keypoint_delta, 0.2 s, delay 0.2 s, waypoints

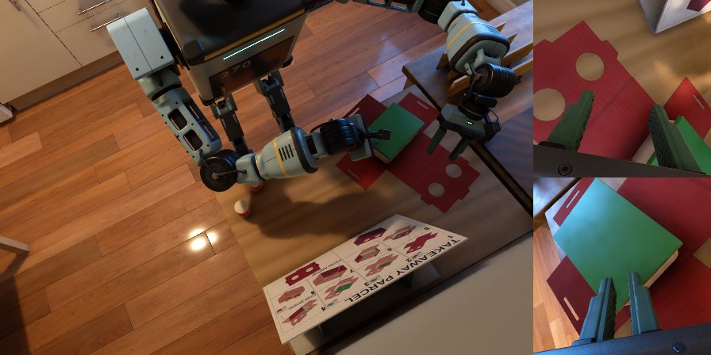R 188 947 509, 53 76 37, 20 31 -93, 14. L 360 933 447, -37 80 -47, -93 -30 23, 54. Base. Camera 1038, -10 91 39, 99 11 0

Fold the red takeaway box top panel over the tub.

R496506497500492509509489511 L511512480493496506490489487 B500501500
